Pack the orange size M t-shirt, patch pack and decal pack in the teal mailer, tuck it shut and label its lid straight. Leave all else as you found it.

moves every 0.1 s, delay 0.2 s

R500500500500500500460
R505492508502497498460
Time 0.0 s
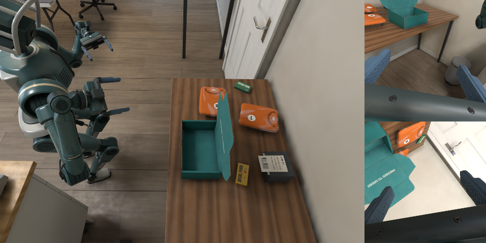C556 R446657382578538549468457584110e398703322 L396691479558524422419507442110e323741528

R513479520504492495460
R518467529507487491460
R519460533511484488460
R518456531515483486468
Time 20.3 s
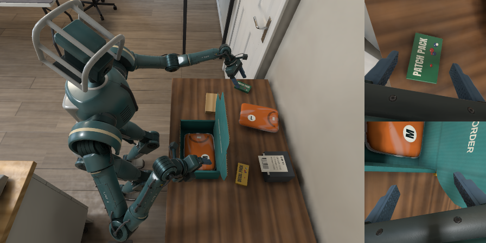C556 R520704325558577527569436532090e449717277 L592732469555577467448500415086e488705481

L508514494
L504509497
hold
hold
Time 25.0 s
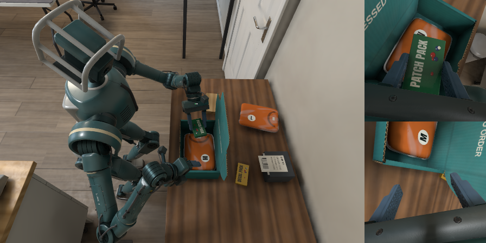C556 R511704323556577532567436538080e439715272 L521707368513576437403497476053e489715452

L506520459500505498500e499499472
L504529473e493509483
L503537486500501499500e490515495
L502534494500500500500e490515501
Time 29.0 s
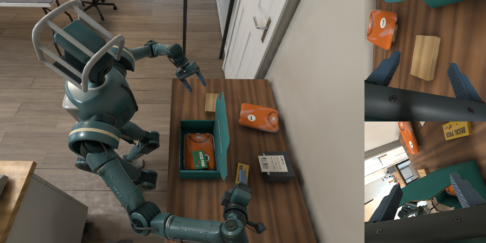C556 R552688308525554580463582457080e473692280 L524707442557573463426565516079e454704515

R521522502501517524500 L502495536512498498500
R519523503501518523500 L501497520507499499500
R517524505501518523500
R515526507500519523500
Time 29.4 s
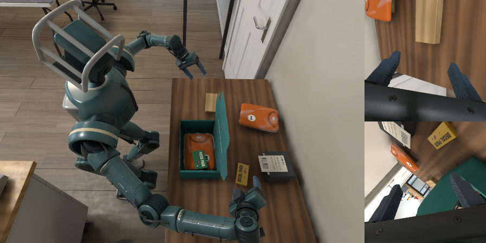C556 R561697308524561575427563473080e480689285 L525705458560577477428564526079e447696521

R512525509500519522500
R509526510500519522500
R506527513500519522500
R503526515500520522500
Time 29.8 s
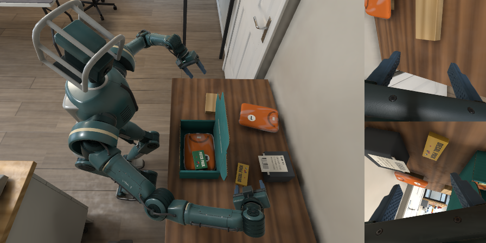C556 R567710313522570568404529501080e484689290 L525705458560577478428564526079e447696521

R500526517500519521500
R499527518500515516500
R500530519500510510500
R502529518500505505500
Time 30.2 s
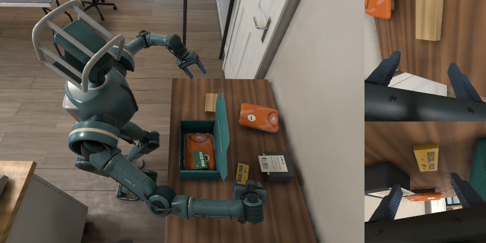C556 R567721319518576563403504523080e484694293 L525705458560577478428564526079e447696521

R503525514
R502514507
R501505503
hold
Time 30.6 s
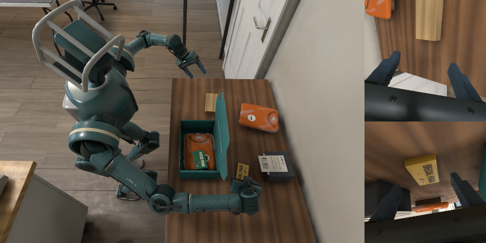C556 R568731325517577562404499528080e484699296 L525705458560577478428564526079e447696521

hold
R501504502
R502510504
R502513506
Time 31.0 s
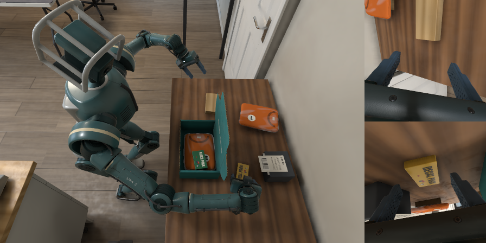C556 R568732326518577562404500528080e484700296 L525705458560577478428564526079e447696521

R502512506
R502512506
R502511505
R501507503
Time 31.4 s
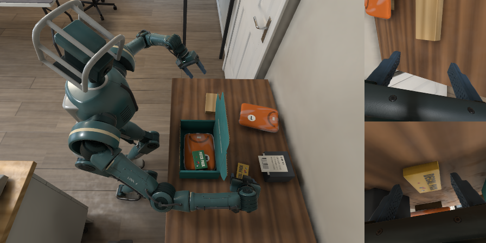C556 R569737328518577562404500528080e485702298 L525705458560577478428564526079e447696521

hold
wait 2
R500500500500500500460
R500500500500500500460
R500500500500500500460
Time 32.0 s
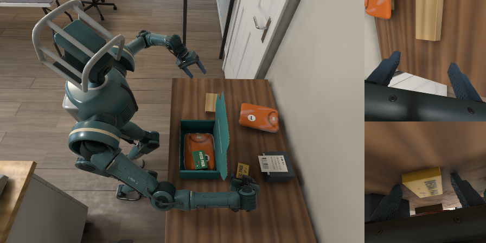C556 R569739329518577562404500528080e485702299 L525705458560577478428564526079e447696521

R500500500500500500460
R500500500500500500460
R500500500500500500460
R500500500500500500490
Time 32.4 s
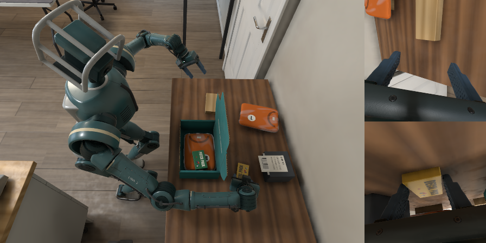C556 R569739329518577562404500528052e485702299 L525705458560577478428564526079e447696521

R500500500500500500490
R500500500500500500490
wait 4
R499488498
R498475495500500499500
R495465489501499497500
